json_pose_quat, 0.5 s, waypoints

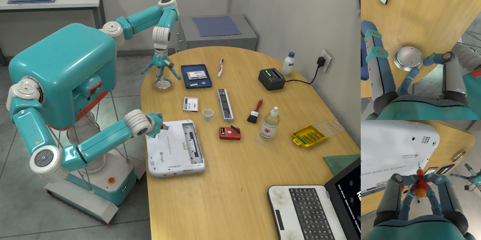R 510 -58 857, -2 72 -69, -6 69 72, 17, tips 0 -16 122, 14 0 122, 0 15 122, -16 0 122. L 344 248 838, 0 -8 -100, 26 -96 8, 16, tips 0 14 111, 93 0 112, 0 -15 111, -92 0 112. Base. Camera 921 -764 1674, -30 65 -69, 90 44 3
{"right": {"position": [0.510, -0.058, 0.857], "rotation": [0.002, -0.032, 0.920, 0.391], "gripper": 0.017, "thumb": [0.000, -0.016, 0.122], "index": [0.014, 0.000, 0.122], "middle": [0.000, 0.015, 0.122], "ring": [-0.016, 0.000, 0.122]}, "left": {"position": [0.344, 0.248, 0.838], "rotation": [0.041, 0.990, 0.134, -0.004], "gripper": 0.016, "thumb": [0.000, 0.014, 0.111], "index": [0.093, 0.000, 0.112], "middle": [0.000, -0.015, 0.111], "ring": [-0.092, 0.000, 0.112]}, "base": [0.000, 0.000, 0.000]}

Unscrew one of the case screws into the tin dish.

{"right": {"position": [0.503, -0.035, 0.878], "rotation": [0.100, -0.521, 0.830, 0.170], "gripper": 0.002, "thumb": [0.000, 0.014, 0.098], "index": [-0.025, 0.006, 0.085], "middle": [0.005, -0.025, 0.086], "ring": [0.023, 0.007, 0.087]}, "left": {"position": [0.313, 0.288, 0.838], "rotation": [0.000, 0.954, 0.299, -0.001], "index": [0.096, 0.000, 0.108], "ring": [-0.096, 0.000, 0.108]}}
